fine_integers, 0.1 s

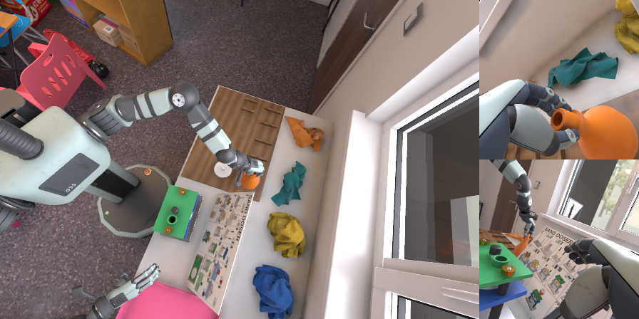R 480 -92 999, -20 66 -73, 59 67 45, 81, tips 13 -22 97, 18 100 97, 3 100 99, -10 101 96. L 579 445 906, 0 -1 -100, -71 -71 0, 18, tips 12 -23 104, 21 -55 106, 5 -53 104, -8 -34 51. Base. Camera 625 131 1829, -14 33 -93, 79 60 10
48009,-9249,99923,-7265,-24934,-8658,8060,1275,-2189,9737,1754,10042,9738,314,10040,9923,-1025,10111,9576,57927,44510,90554,28973,-12034,85,1848,1233,-2301,10390,2122,-5502,10578,460,-5317,10402,-807,-3394,5080,0,0,0

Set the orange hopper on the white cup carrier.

47935,-8651,100320,-8480,-23528,-8174,8060,1268,-2191,9750,1747,10048,9732,314,10030,9917,-1033,10169,9533,57372,44071,95490,28700,-11629,77,369,1533,-4756,9490,1767,-3752,9931,459,-4316,9951,-807,-3394,4877,0,-5,-2
